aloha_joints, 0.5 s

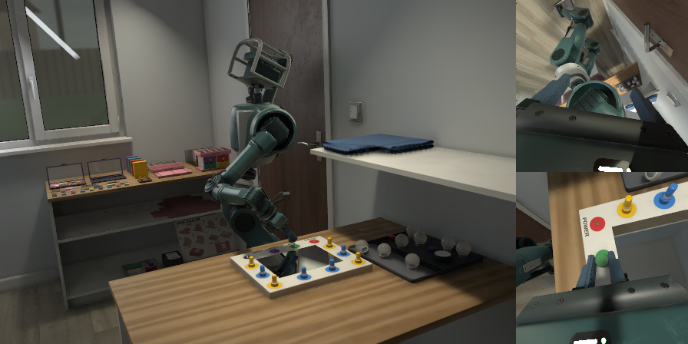R joints -50 1 81 110 -91 92 -82, 39 -501 62, 61 18 -77, 29 -96 1, 22. L joints 153 -6 76 126 20 104 126, 101 362 418, 14 -57 -81, 84 -37 40, 110. Torso joints 382. Base. Camera -273 -1961 618, 14 97 -21, 99 -15 -6
[2.668, -0.103, 1.328, 2.191, 0.345, 1.820, 2.191, 1.00, -0.875, 0.021, 1.421, 1.928, -1.583, 1.608, -1.424, 0.20, 0.382, 0.000, 0.000, 0.000]

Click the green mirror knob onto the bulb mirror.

[2.668, -0.103, 1.328, 2.191, 0.345, 1.820, 2.191, 1.00, -0.846, 0.016, 1.370, 1.907, -1.625, 1.576, -1.439, 0.09, 0.382, 0.000, 0.000, 0.000]
